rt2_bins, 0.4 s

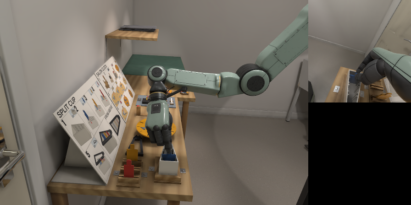R 559 226 123, -29 7 -95, -1 100 7, 0, tips 19 45 148, 22 66 151, 8 54 76, -13 51 67. Camera 469 862 567, 21 -89 -40, -97 -25 5

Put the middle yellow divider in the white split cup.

0 154 126 155 134 96 129 245 128 125 128 127 133 128 128 127 135 128 125 136
